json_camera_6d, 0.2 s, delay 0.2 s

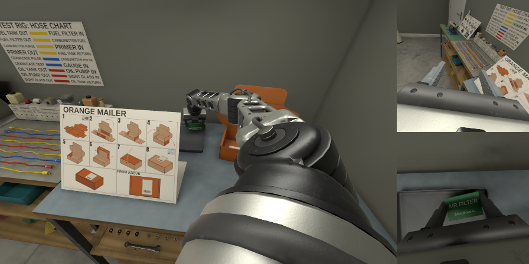R -21 -42 868, -3 49 87, 100 -5 7, 74. L -423 69 175, -74 -6 67, 61 -47 64, 80. Base. Head -62 36. Camera 1369, 0 -81 -58
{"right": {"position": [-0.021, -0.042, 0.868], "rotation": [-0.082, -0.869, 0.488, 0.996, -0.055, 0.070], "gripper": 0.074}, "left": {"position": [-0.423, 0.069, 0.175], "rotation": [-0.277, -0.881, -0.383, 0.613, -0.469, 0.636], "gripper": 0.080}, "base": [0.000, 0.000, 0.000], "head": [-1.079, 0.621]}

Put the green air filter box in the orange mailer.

{"right": {"position": [-0.022, -0.061, 0.854], "rotation": [-0.081, -0.869, 0.488, 0.996, -0.053, 0.071], "gripper": 0.066}, "left": {"position": [-0.423, 0.069, 0.174], "rotation": [-0.277, -0.881, -0.383, 0.613, -0.469, 0.636], "gripper": 0.080}, "base": [0.000, 0.000, 0.000], "head": [-1.078, 0.621]}
